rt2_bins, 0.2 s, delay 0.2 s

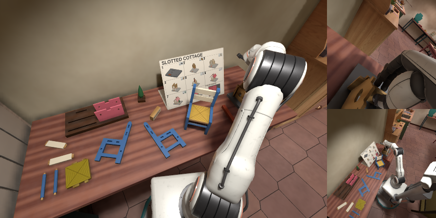R 621 -492 104, -6 -8 -99, 21 -97 7, 15, tips 21 48 176, 33 85 178, 9 85 178, -14 58 92, -30 55 83. Base. Camera 18 147 726, 63 -6 -78, -10 -99 0

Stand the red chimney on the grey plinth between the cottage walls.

0 128 128 149 128 123 124 203 128 122 128 128 134 128 128 135 128 128 127 129 128 128 128 128 128 128
